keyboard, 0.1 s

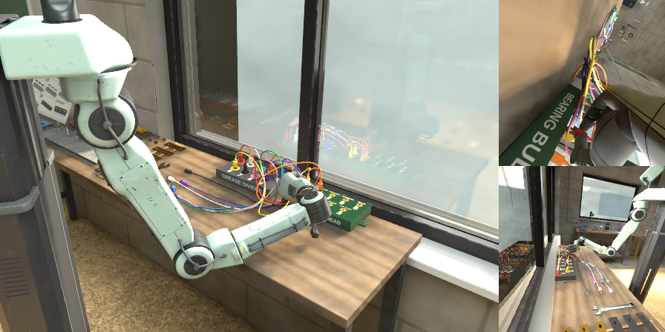R 178 674 1252, 50 21 84, -86 1 51, 1, tips 23 41 129, 24 68 131, 8 54 75, -14 52 67. Base. Camera 742, 0 44 90, 100 0 0

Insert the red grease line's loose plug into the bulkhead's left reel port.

> f2 w1 x1
